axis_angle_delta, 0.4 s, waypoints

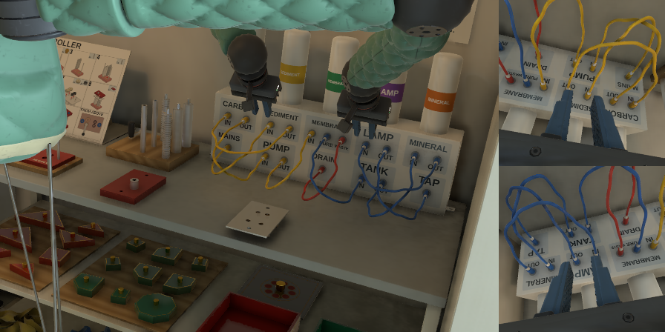R 852 -167 1085, 52 38 -77, -58 81 0, 23. L 702 42 1085, 52 37 -77, -58 81 0, 23. Base. Camera -172 -1197 1535, 53 77 -37, 84 -53 9

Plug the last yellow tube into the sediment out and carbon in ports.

done
